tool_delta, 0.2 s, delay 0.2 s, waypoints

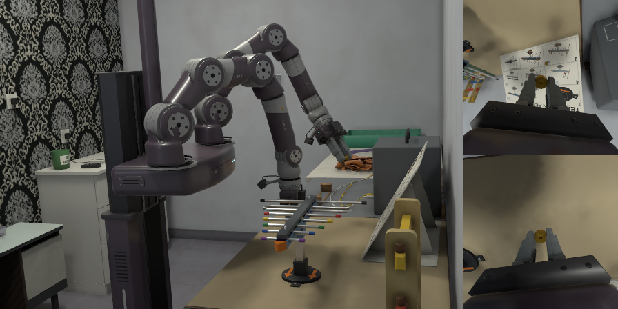R 151 484 1588, 0 100 1, 25 -1 97, 24. L 352 309 1764, 37 76 -53, 82 0 57, 24. Base. Camera 535, -1 16 99, 100 6 0

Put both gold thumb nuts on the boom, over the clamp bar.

R501500409502509495477 L499499500500500500476 B500499500
